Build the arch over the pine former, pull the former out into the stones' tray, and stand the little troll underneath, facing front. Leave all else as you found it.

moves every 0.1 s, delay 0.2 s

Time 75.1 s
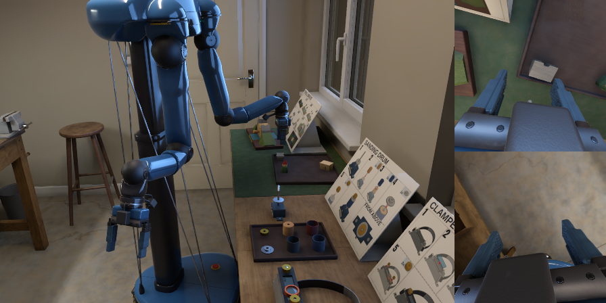C521 R422661468486591460405500532094e451623567 L564668703500600499503499400069e492621675

L498503491500505501500
hold
hold
L500506500
L500513500
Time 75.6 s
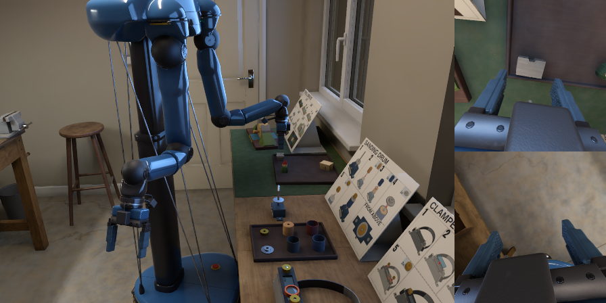C521 R422661468486591460405500532094e451623567 L563670697499600500490500400069e488622673

L499519499500501499500
L499522499
L500521500
L500518500
L500515500
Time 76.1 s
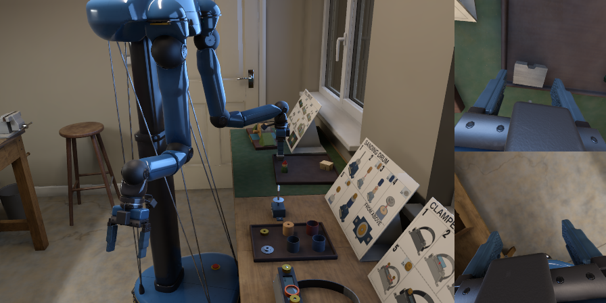C521 R422661468486591460405500532094e451623567 L563680697500600500489500401069e487622672

L500511500
L500505500
L500501500
hold
L500500500500500500460
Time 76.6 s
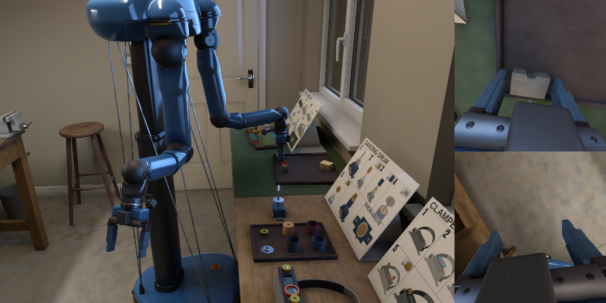C521 R422661468486591460405500532094e451623567 L563686697500600500489500401069e487622672

L500500500500500500460
L500500500500500500460
hold
L500499500500500500460
L500499500500500500490
L500500500500500500490
L500500500500500500490
